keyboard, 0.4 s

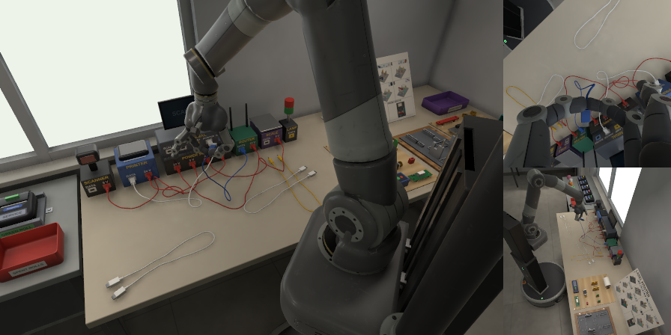R -140 569 770, -7 100 2, -96 -8 27, 0, tips 0 -12 158, 30 95 176, 0 8 161, -30 97 176. Base. Camera 816, -1 63 78, 100 2 0

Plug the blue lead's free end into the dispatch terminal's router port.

> d14 f46 w79 q14 l1
